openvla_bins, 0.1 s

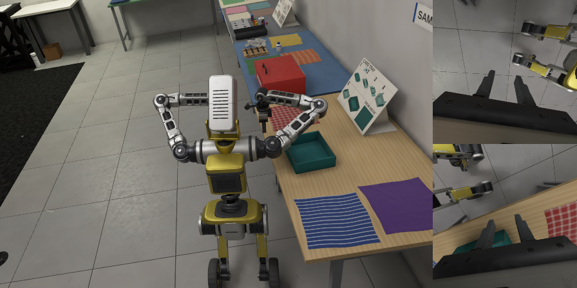R 263 -88 1877, 15 79 59, 8 -61 79, 42. L 35 -72 1915, 15 79 59, -8 61 -79, 42. Base. Camera 2006, -15 -79 -59

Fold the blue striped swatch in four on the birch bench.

128 128 128 128 128 128 97 128 128 128 128 128 128 97 111 128 128
